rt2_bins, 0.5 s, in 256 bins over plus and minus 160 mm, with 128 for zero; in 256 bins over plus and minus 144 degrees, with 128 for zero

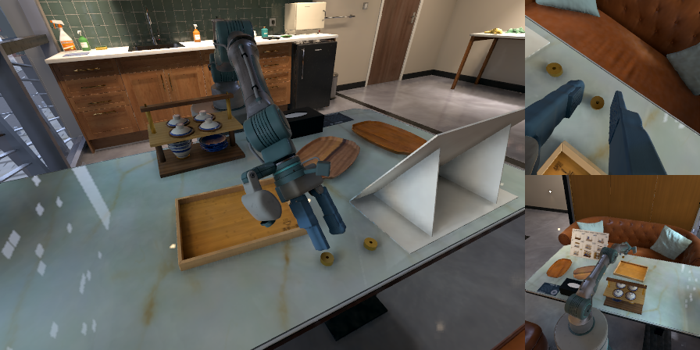R 839 -408 811, 68 -11 -73, -6 -99 9, 44. Base. Camera 988 -703 1187, -60 57 -56, 71 71 -3

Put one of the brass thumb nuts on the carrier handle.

0 137 126 125 128 127 127 131 128 128 128
